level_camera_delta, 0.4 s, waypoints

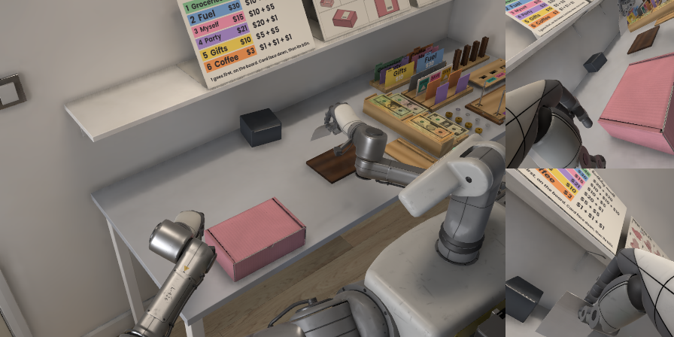R 208 993 1426, -26 71 65, -25 -70 66, 0, tips 17 43 133, 18 55 135, 7 48 68, -11 46 60. L -170 1043 977, 3 97 25, -12 25 -96, 26, tips 14 -21 134, 17 -80 135, 7 -47 80, -11 -43 71. Base. Camera 1198, -2 63 77, 100 3 0

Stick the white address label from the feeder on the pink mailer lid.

R495500499500500500500t499506498i501495498m500500500r500499500 L496502499500500499500t500500500i500500500m500499500r500500500 B500501500
